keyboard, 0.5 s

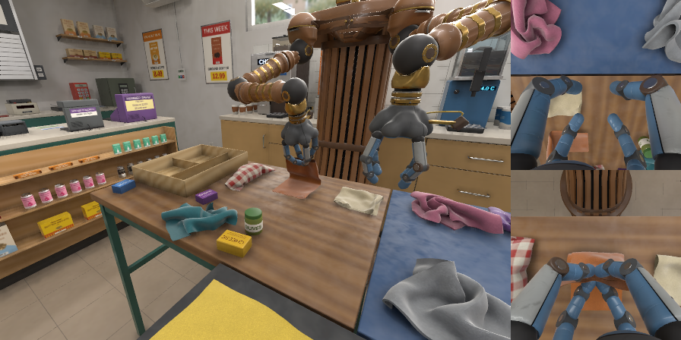R 179 293 858, 20 94 29, 22 25 -94, 6, tips 0 -14 175, 12 -2 173, -1 12 173, -11 1 174. L 347 234 557, 0 100 0, 19 0 -98, 70, tips 0 45 178, 45 0 179, 0 -45 179, -45 0 178. Base. Camera 391, -1 36 93, 100 2 0

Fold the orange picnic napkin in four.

R> a26 f17 s39 i10 l6 x6 L> x1
